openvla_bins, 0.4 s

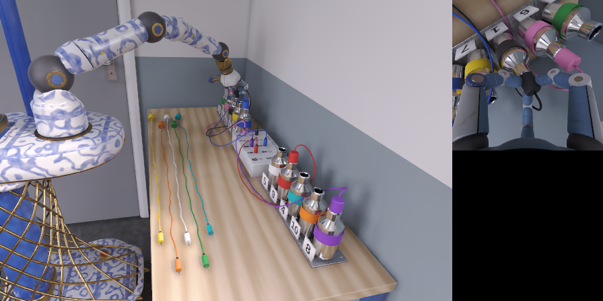R 51 -265 1373, 30 57 76, 56 -75 34, 24, tips 0 -19 129, 19 12 131, -17 10 132. Base. Camera 559, 6 -88 -47

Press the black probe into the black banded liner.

128 126 127 128 128 128 49 128 114 135 147 140 143 107 140 144 128 128 128
